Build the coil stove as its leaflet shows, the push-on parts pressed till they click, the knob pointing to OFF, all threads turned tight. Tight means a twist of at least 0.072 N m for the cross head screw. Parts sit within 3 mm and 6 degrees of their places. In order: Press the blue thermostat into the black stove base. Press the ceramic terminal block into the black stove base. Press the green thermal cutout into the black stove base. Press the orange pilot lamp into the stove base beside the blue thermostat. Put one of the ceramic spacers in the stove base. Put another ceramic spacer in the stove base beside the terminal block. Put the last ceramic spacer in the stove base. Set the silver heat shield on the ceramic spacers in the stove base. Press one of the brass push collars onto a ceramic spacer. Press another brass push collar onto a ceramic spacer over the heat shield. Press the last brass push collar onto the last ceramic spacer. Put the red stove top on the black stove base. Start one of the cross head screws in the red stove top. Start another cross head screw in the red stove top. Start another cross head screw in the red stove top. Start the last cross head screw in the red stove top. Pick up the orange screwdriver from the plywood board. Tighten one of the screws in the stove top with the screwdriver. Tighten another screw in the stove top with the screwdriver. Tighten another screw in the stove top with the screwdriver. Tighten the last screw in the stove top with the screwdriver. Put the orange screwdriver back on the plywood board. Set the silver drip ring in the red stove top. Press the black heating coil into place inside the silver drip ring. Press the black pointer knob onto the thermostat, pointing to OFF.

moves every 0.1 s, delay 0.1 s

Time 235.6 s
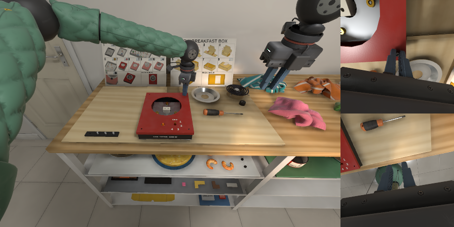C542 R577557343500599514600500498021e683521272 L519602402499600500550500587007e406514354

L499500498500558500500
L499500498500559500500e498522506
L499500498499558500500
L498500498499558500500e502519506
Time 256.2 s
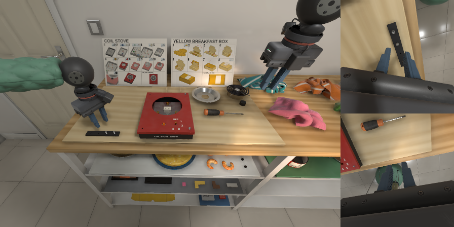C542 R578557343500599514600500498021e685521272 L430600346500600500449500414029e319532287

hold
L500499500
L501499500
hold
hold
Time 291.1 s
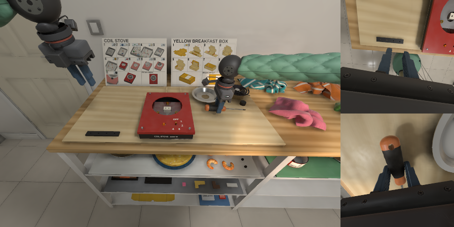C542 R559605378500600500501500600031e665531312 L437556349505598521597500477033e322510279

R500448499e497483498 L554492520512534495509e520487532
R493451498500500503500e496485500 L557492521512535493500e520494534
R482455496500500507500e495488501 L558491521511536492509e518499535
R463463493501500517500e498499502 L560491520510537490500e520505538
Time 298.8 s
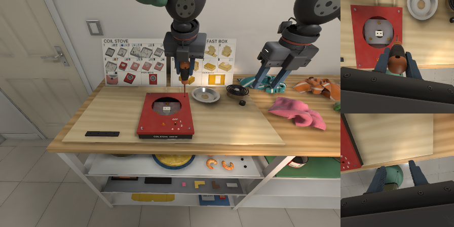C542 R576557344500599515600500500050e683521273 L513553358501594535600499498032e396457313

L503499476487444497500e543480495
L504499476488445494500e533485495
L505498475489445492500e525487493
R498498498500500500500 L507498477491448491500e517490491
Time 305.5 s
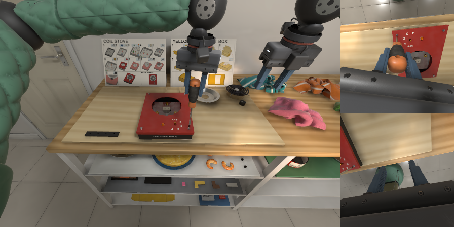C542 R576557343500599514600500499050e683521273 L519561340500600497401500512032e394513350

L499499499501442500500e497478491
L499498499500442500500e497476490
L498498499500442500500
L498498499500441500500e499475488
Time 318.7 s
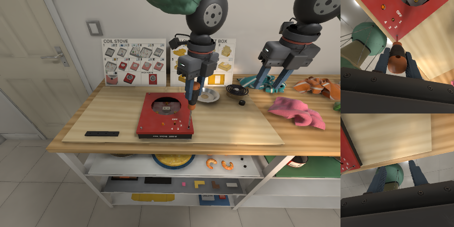C542 R576557343500599514600500499050e683521274 L519564340498600502591501541032e404459319

L498501499501563500500e482541534
L498501499500561500500e485540530
L499501499500562500500e487540529
L498501499500562500500
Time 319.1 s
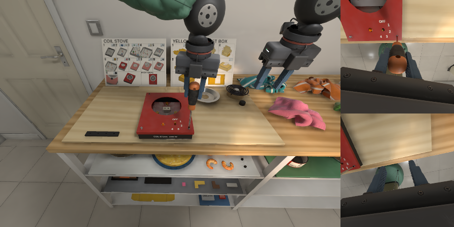C542 R576557343500599514600500499050e683521273 L519564340501600502589500454032e396474330

L498501499500560500500e491540526
L498501500500559500500e493537523
L499501500500560500500e497535521
L499501500500559500500
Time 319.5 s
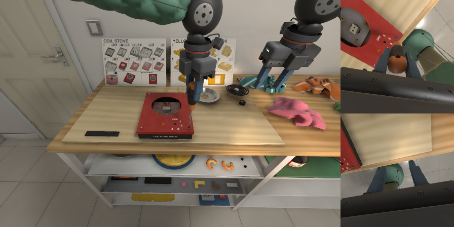C542 R576557343500599514600500499050e683521273 L519564340503600500523500403032e392488338

L499501499501559500500e499535520
L499501499501559499500e500533518
L499501500500559499500
L499501500500560500500e504533517
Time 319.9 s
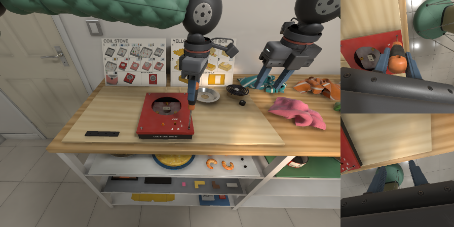C542 R576557343500599514600500499050e683521273 L519564340502600498442500419032e392501345

L500501499500559500500
L500501499500559500500e506528514
L499501499500560499500
L499501499500558499500e506528512
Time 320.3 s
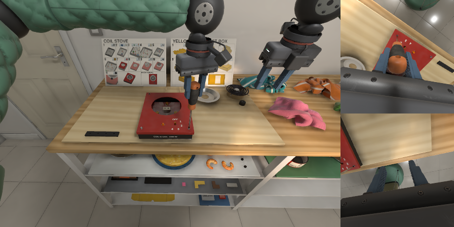C542 R576557343500599514600500499050e683521273 L519564341500600497401499490032e393512350

L499501498500559499500
L499501498500559500500e508526511
L499501498500544500500
L499501499500522500500
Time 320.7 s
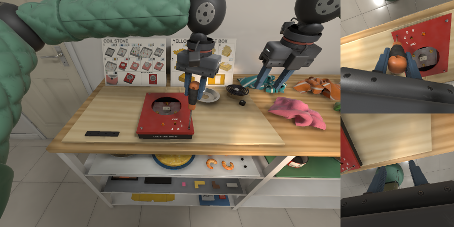C542 R576557343500599514600500499050e683521273 L519564340498600498426500567032e395520353

L499501499500506500500
hold
hold
L499498498501497500500
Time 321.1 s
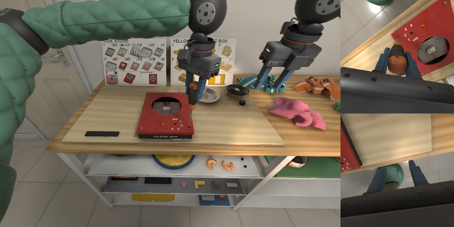C542 R576557343500599514600500499050e683521273 L519564341498600498433501574032e396521354

L499493498501493500500
L499491499500478500500
L499493499500458500500e498483494
L498497499500444500500e496477491
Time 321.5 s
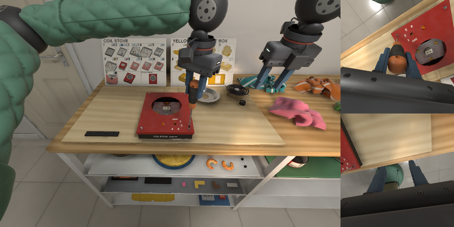C542 R576557343500599514600500499050e683521273 L519562340499600497418500558032e395517352

L498498498500440500500
L498498499500441500500e496479491
L498499499500440500500
L498499499500441500500e498476489
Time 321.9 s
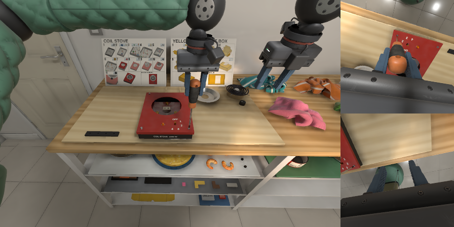C542 R576557343500599514600500499050e683521273 L519562340501600497403500476032e392506347

L498499499500440500500
L499500499500455500500e501482492
L499505499500481500500
L499506499500511500500
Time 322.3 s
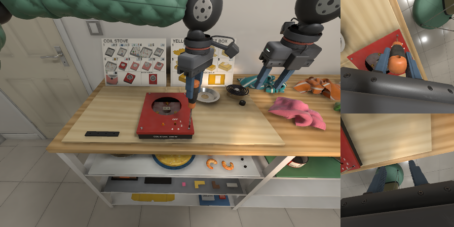C542 R576557343500599514600500499050e684521273 L519563340502600498442500418032e392498343

L499504499500536500500e503523512
L500501499500549499500e504526513
L500501499500553499500
L500501499500553499500e505529514
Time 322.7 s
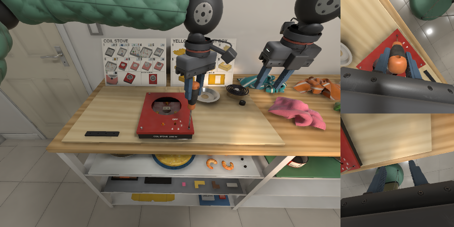C542 R576557343500599514600500499050e683521273 L519564340501600497410500457032e393506347

L499501499500555499500
L499501499500555499500e506528512
L499501499500554499500
L499501499500543500500e506521509
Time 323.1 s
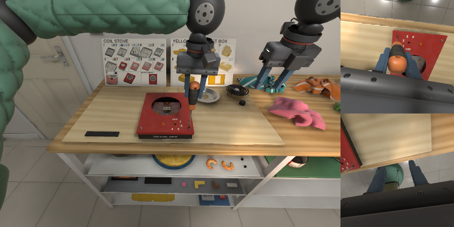C542 R576557343500599514600500499050e683521273 L519564341499600497405500532032e394516352

L499501498500523500500
hold
hold
hold
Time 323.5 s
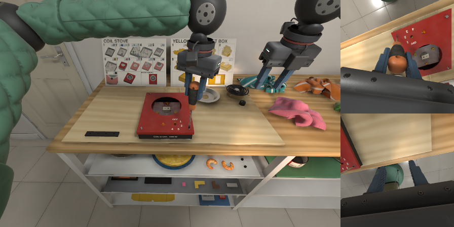C542 R576557343500599514600500499050e683521273 L519564340499600498418500557032e395518352

L499501499500495500500
L499500499500489500500
L499500499500491500500
L499498499
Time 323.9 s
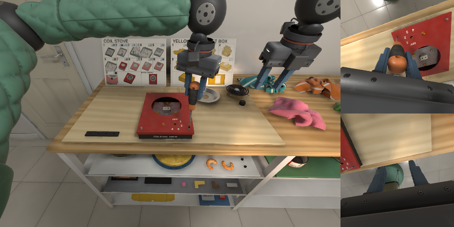C542 R576557343500599514600500499050e683521273 L519564340499600497413500549032e395517352

L499494499
L499490499
L499491498
hold
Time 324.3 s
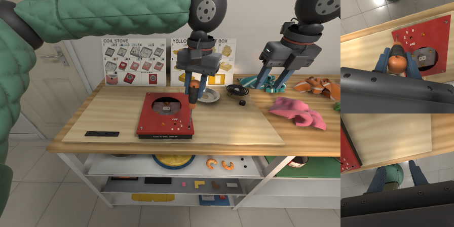C542 R576557343500599514600500499050e683521273 L519562341499600497413500549032e395516352

hold
hold
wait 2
L498491499
L498483499500498500500e500493498
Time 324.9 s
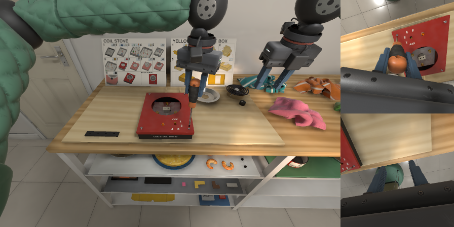C542 R576557343500599514600500499050e683521273 L519561340499600497413500549032e395516352

L493480499500492500500e496488494
L489483498500484500500e490488492
L487488499500471500500e487488491
L488493499500460500500e487486490
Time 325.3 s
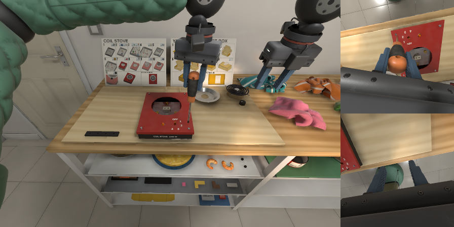C542 R576557343500599514600500499050e683521273 L516554340499600497406500534032e391509348

L487496499500452500500e486483487
L485497499500447500500e484481484
L483497499500445500500e483480482
L482497499500445500500e483480481
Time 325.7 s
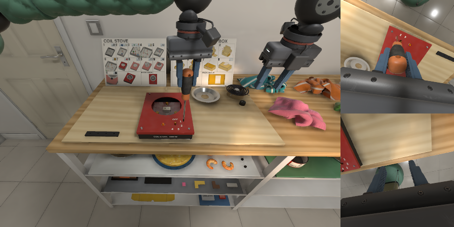C542 R576557343500599514600500499050e684521273 L511554340501600497407500464032e383500340

L482498499500445500500e484481481
L481498499500444500500e486482481
L481498499500445501500e486480480
L482498500500445500500e488480479
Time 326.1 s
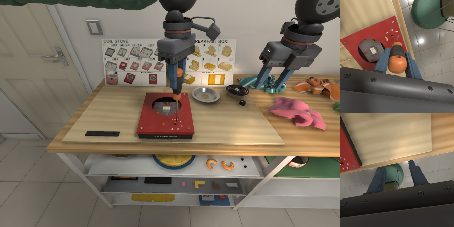C542 R577557343500599514600500499050e684521273 L504553341503600499462500408032e376491331

L482498499500445500500e489480479
L481498499500445500500e490480479
L481497499500445500500e492480478
L481498499500443500500e493479477
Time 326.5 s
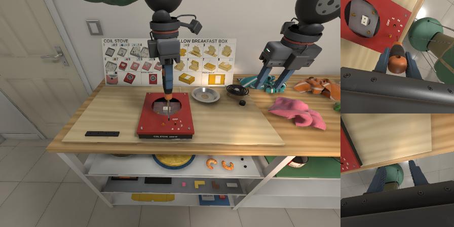C542 R577557343500599514600500499050e684522273 L496553341503600501539500408032e370481320

L481498499500444500500e495480478
L481497500500444501500e496479478
L480498500500445501500e498479477
L481498499500444500500e499479476
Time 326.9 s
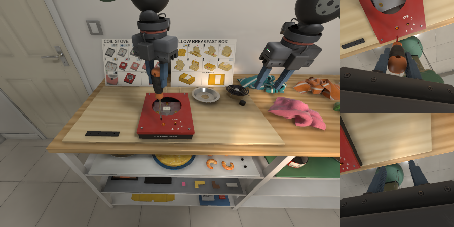C542 R577557343500599514600500499050e684522273 L489553341501600502594500466032e368472309

L481498498501445500500e500479476
L480498498500444500500e502478476
L481498499500445500500e504478476
L482497499500446500500e504482479
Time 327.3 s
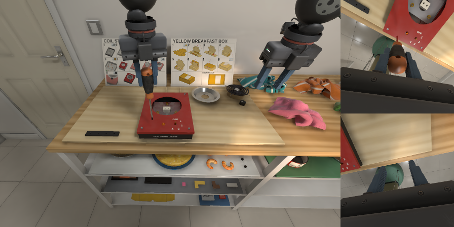C542 R577557343500599514600500499050e684522273 L481553341499600502590500544032e367462297

L483498499500449501500e492501494
L483498499500452500500e485515504
L485499500500460500500e490509502
L488498499501469500500
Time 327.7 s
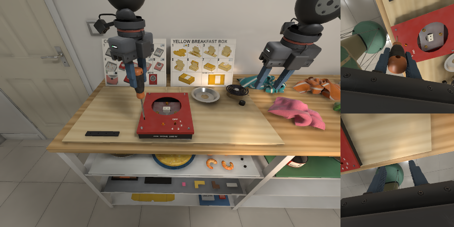C542 R577557343500599514600500499050e684521274 L474552341498600500539500592032e362463294

L493498497501478501500
L496498497500486500500
L498498499500493500500
L498499500
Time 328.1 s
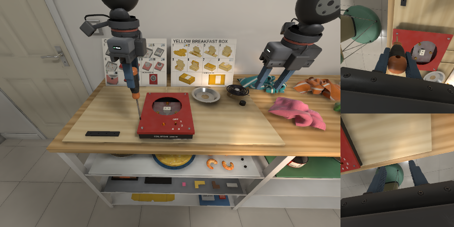C542 R577557343500599514600500499050e684522273 L472552341497600500511500599032e363461291

hold
hold
L498504498500500500500
L499510498500500501500
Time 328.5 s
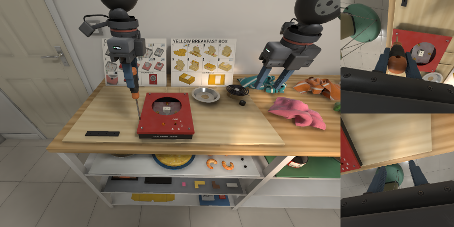C542 R577557343500599514600500499050e684521273 L472553341497600500510500599032e363461291

L499516498
L499518499500500501500e508502512
L498516499
L498511499
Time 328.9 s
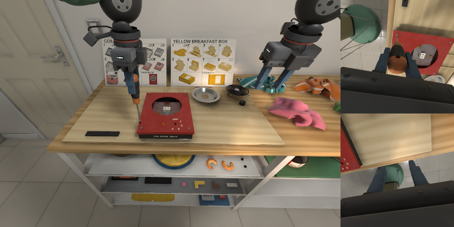C542 R577557343500599514600500499050e684522273 L472560341495600500510501599032e365462294

L498508498
L499506498
L499504499
L499504499
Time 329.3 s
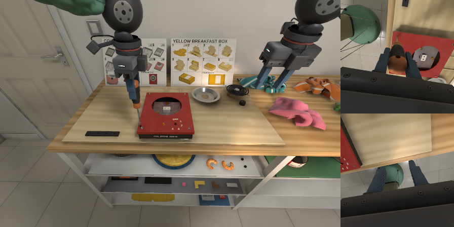C542 R577557343500599514600500499050e684521273 L472563341495600500510500599032e366462295

hold
hold
hold
hold
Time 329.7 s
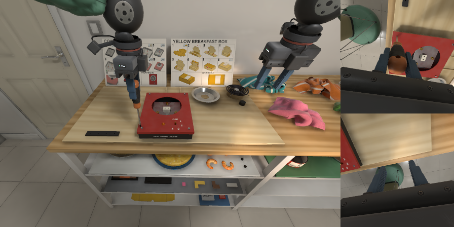C542 R577557344500599514600500499050e684522274 L472563341495600500510501599032e365462295

L498498499
L497493499
L497492499
L498495498
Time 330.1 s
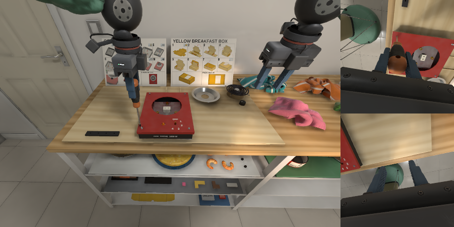C542 R577557343500599514600500499050e684521273 L471561341496600500510501599032e364462294

L499499498
L499501498
L499502499
L498503499
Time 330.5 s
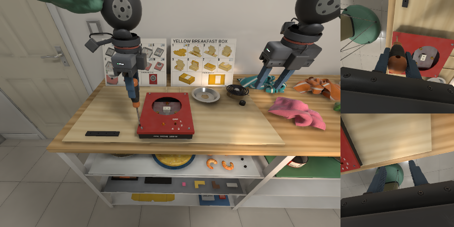C542 R577557343500599514600500499050e684522273 L471562341495600500510500599032e364463294

L498504499
L499504499
hold
hold
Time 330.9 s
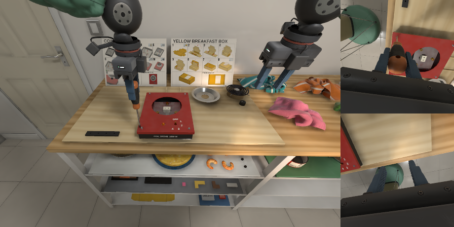C542 R577557343500599514600500499050e684521273 L471564341495600500510501599032e365463295

hold
L499499498
hold
hold
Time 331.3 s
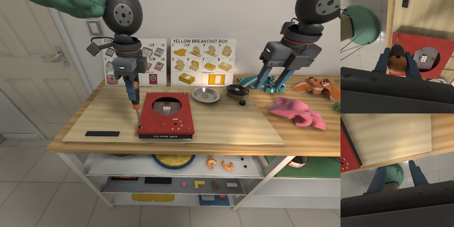C542 R577557343500599514600500499050e684521273 L471564341495600500510500599032e365463295

L499500499
hold
hold
hold
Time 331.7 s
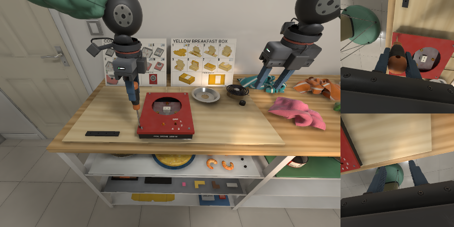C542 R577557343500599514600500499050e684522273 L471564341495600500510501599032e365463295

L500493498e503498501
L501486498e503496498
L501479498
L501475499
L500477499
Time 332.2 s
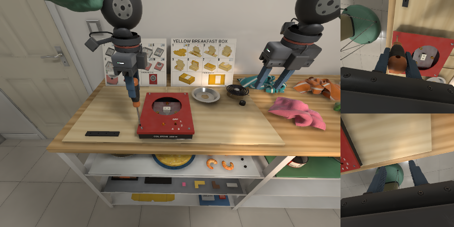C542 R577557343500599514600500499050e684522273 L472558341495600500510500599032e364461292

L500483499
L499491499
hold
hold
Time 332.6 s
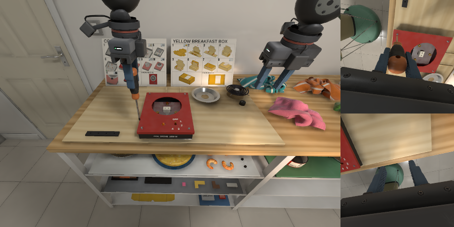C542 R577557343500599514600500499050e684522273 L472553341495600500510500599032e364461291

hold
L499498498
hold
hold
L499498499
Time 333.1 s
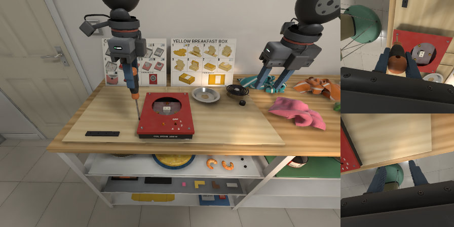C542 R577557343500599514600500499050e684522273 L472552341495600500510500599032e364460291

hold
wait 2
L498504499
L497510499
L497517500e504503510
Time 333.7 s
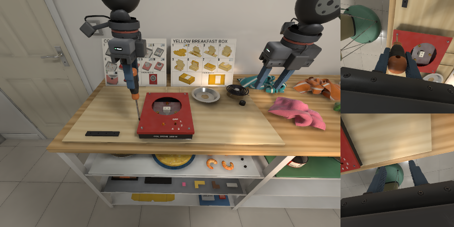C542 R577557343500599514600500499050e684522273 L472554341495600500510500599032e364461292

L497519500
L498516499
L498511499
L498508499
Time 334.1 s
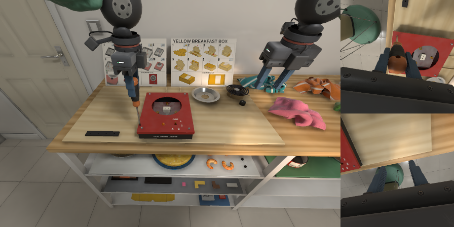C542 R577557343500599514600500499050e684521273 L471562341495600500510501599032e365462294

L499506499
L499503498
hold
hold
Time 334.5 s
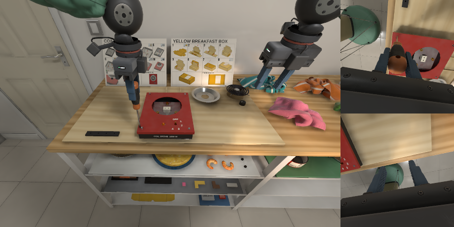C542 R577557343500599514600500499050e684521273 L471564341495600500510500599032e365462295

hold
L500493499
L500487499
L501479498
L501475498e502495494
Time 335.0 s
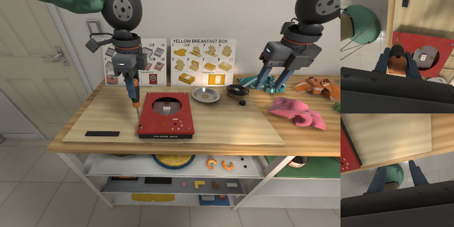C542 R577557343500599514600500499050e684522273 L472559341495600500510500599032e364462293

L501477499e503494495
L500483499
L499490499
hold
